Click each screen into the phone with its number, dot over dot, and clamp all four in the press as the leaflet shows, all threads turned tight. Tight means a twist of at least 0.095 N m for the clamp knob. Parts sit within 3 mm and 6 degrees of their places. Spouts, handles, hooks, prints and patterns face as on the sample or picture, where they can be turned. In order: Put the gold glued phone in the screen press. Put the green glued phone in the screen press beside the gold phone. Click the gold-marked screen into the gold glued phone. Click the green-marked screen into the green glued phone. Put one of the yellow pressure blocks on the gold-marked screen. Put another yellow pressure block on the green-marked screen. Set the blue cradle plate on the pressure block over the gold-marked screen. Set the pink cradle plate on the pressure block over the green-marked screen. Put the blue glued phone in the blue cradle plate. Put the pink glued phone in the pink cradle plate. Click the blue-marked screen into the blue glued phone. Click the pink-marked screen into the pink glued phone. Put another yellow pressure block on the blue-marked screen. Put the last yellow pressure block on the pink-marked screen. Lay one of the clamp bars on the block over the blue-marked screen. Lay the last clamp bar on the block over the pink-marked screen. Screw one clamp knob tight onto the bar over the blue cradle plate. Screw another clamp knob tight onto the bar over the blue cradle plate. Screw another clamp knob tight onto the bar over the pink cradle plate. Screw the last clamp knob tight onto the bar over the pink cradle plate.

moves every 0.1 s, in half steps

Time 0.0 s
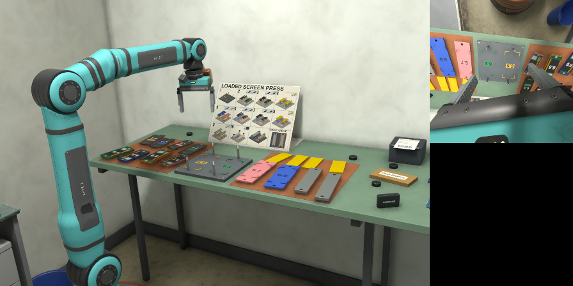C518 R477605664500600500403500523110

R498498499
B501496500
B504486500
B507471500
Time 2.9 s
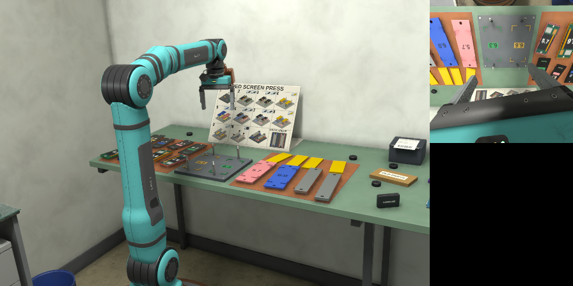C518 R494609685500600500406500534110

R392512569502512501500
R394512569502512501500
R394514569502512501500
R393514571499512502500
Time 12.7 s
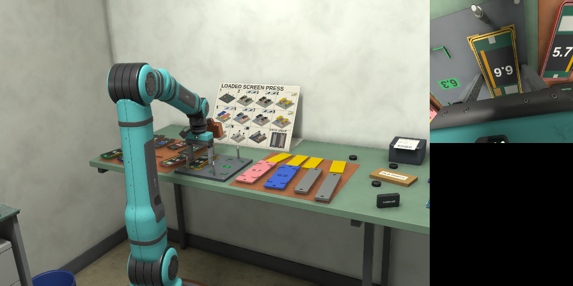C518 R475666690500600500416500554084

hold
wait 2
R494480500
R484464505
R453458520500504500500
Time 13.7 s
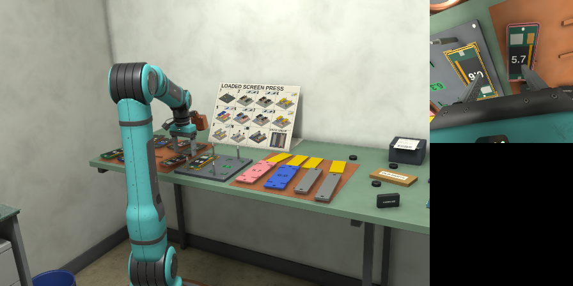C518 R456658699501600500418501558084

R376492559502510501500
R376490559502510501500
R376490559501510503500
R374490558499508502500
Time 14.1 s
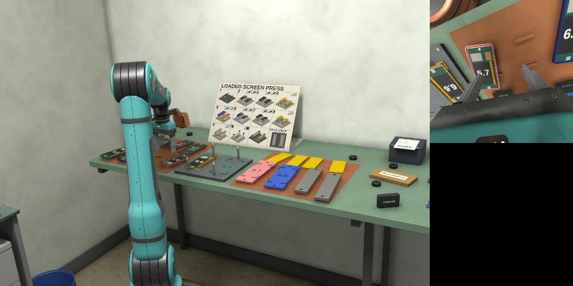C518 R434657710501600500422500563084

R374492558499508502500
R376492561501510503500
R376490559501510503500
R376490559502510501500
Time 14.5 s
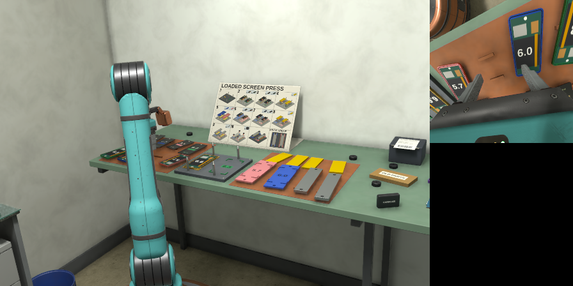C518 R412656720500600500426500567084

R376490559500508500500
R376490559500510500500
R378490560499510502500
R383492557501510503500
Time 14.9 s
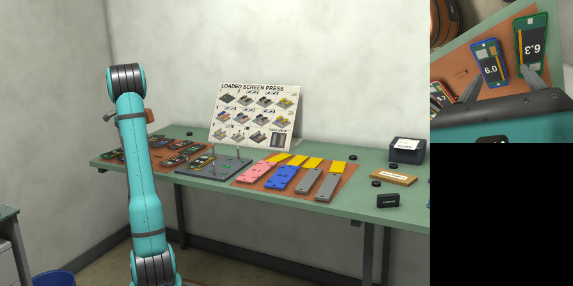C518 R390654731501600500430501571084

R391492552501508503500
R414496540
R440500528499504502500
R470502515
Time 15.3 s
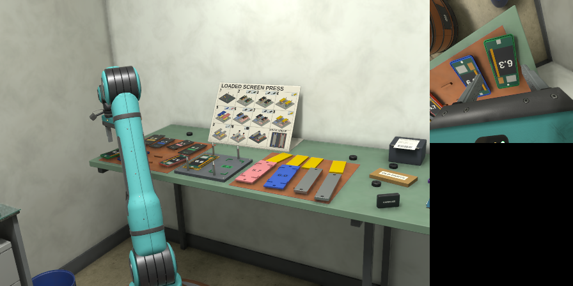C518 R375654738500600500432500574084

hold
R496498499502500501500
hold
hold
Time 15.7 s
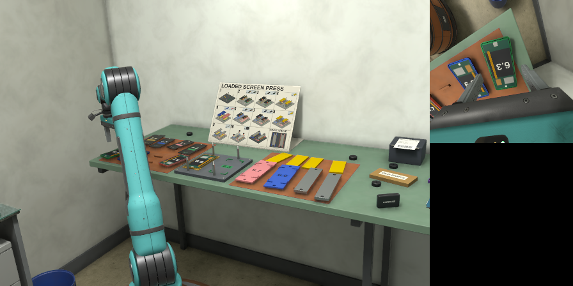C518 R374655739500600500433500574084

R504508499500500500497
R508522503
R509534503
R509538503
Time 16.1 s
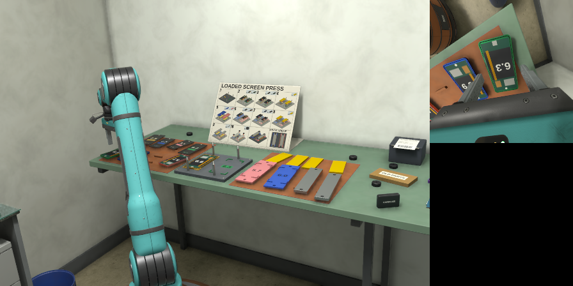C518 R375659739500600500433500574081

R508534503
R506530502
R503526499
R501522498
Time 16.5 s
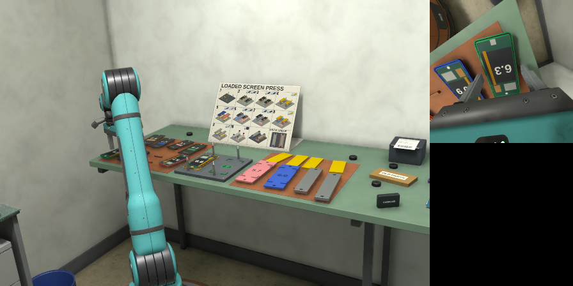C518 R376665740500600500433500574081

R501514498
hold
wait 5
R503496497
hold
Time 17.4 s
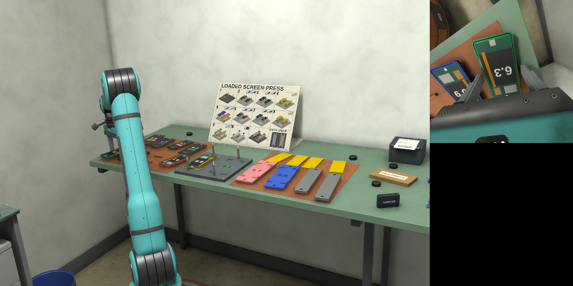C518 R376666740500600500433500574081

hold
hold
R501496498500500500485
hold
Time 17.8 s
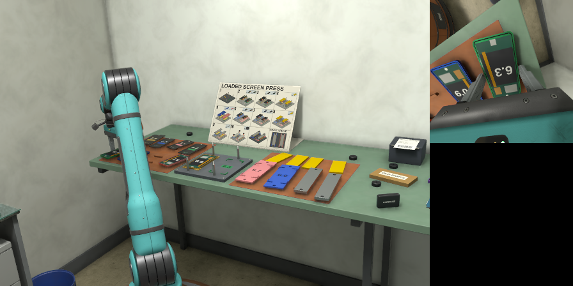C518 R376666740500600500433500574069

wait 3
R501498498500500500495
hold
hold
R508482494
R521466488
R550452473502498501500
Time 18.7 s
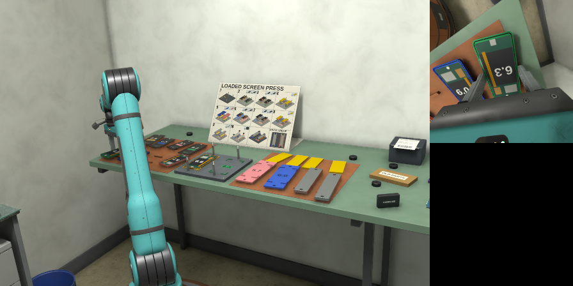C518 R377665739500600500433500574070

R578452457502496501500
R604460445500494500500
R614468438500492500500
R618476435500492500500
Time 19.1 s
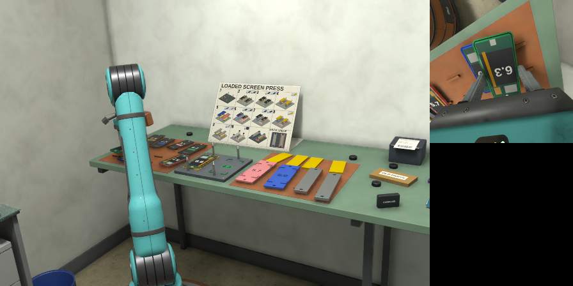C518 R393658731500600500430500572070

R620476433500492500500
R619478435500492500500
R619476435499492497500
R619478435499494497500
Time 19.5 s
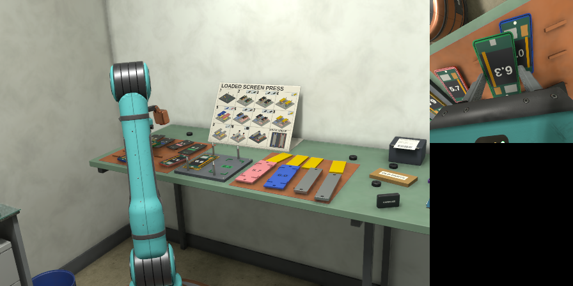C518 R414654720499600500427499568070

R620478433501494498500
R620478433500494500500
R620476433500492500500
R619476435499492497500
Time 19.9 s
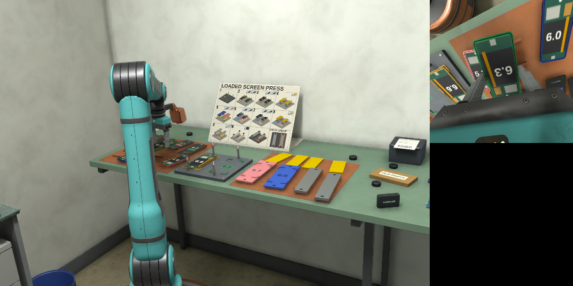C518 R434651709499600500424499565070

R619478435499492497500
R619478435501492498500
R619478435500492500500
R620478433501492498500
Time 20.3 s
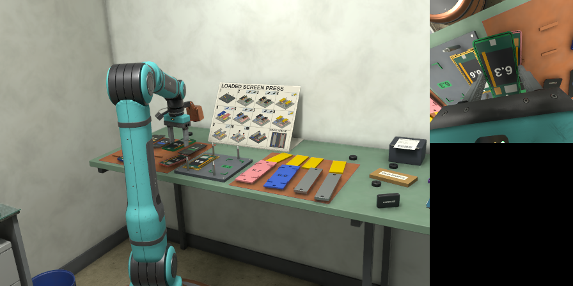C518 R455647698499600501421499561070

R619478435499494497500
R619476435499494497500
R619476435498494499500
R619478435500492500500
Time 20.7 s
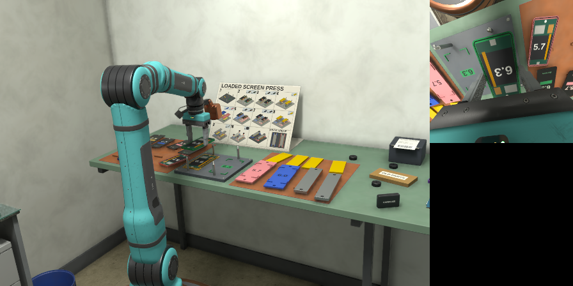C518 R476644686499600500419499558070

R619484435501492498500
R614508438499492497500
R604536445499494497500
R573572460
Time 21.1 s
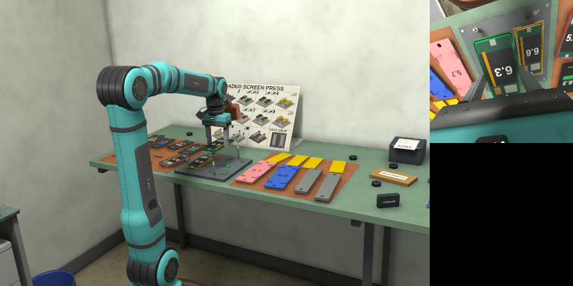C518 R496645676499600500416499554070

R542592476
R517588489
R505568498
R500536500
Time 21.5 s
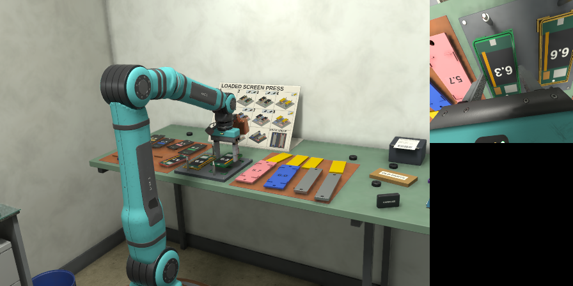C518 R502660673500600500416500554070

hold
hold
hold
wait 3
R496498499
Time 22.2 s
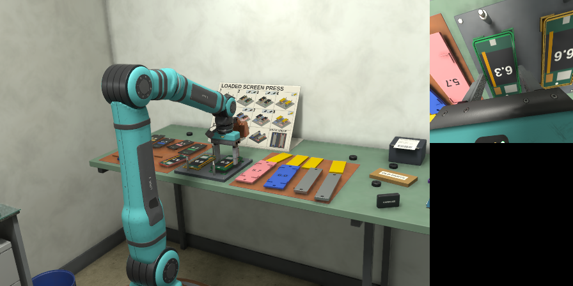C518 R502662673500600500416500554070

hold
hold
hold
R500506500500498500500
R500514500
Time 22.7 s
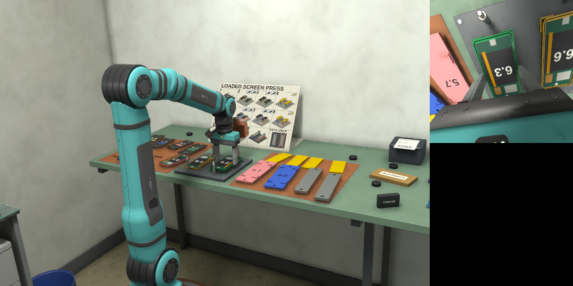C518 R502662673500600500416500554070

R500518500
R499516497
hold
hold
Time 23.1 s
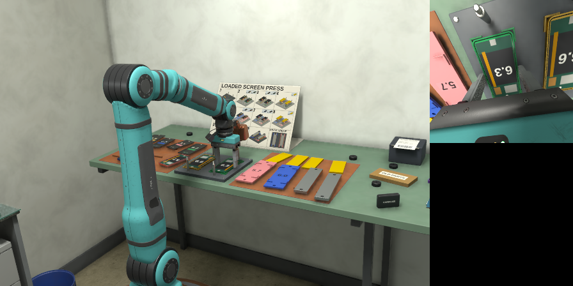C518 R502665673500600500415500553070

hold
hold
R498500499500500500511
hold
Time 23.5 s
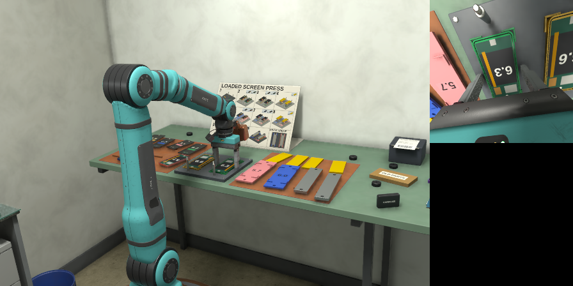C518 R502666673500600500415500553081

hold
hold
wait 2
R497480503
R487466513
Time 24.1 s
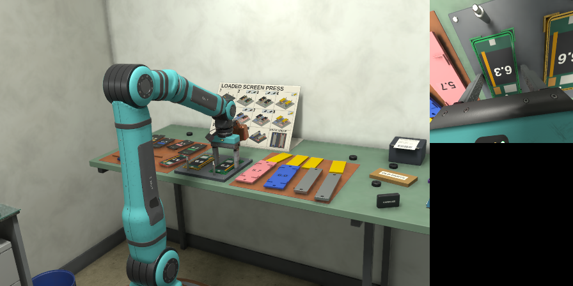C518 R501664673500600500415500553081

R469454536500498500500
R446456560
R429464584500496500500
R420476593500496500500
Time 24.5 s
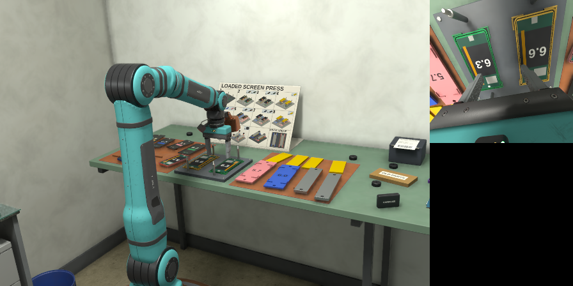C518 R492658684500600500414500552081

R416484598
R413490599502496501500
R412494601502496501500
R413496599502496501500
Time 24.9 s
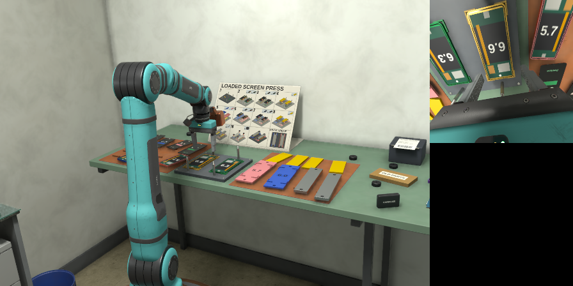C518 R477656702501600500413501550081

R413496599502496501500
R413496599501496503500
R413496599501496503500
R412498601499496502500
